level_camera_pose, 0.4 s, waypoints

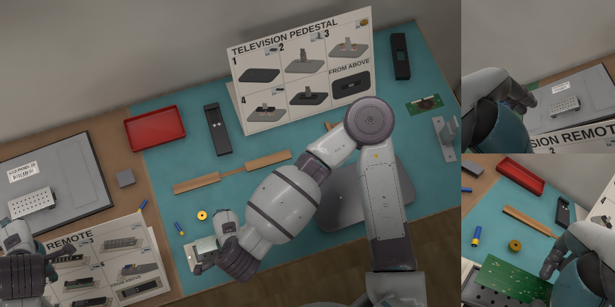R -64 1701 463, 2 100 1, -15 -1 99, 17, tips 24 31 133, 25 84 135, 9 54 89. L -489 1421 361, 0 100 0, 61 0 -79, 119, tips 21 14 152, 30 -130 154, 6 -130 154. Base. Camera 1757, -3 92 39, 100 3 0
R484925366502600501485499599017t500500500i500500500m500500500 L378855340500600500561500421119t500500500i500500500m500500500 B500500500

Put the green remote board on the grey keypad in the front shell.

R483931364502600501484499599018t500499500i500499500m500500501
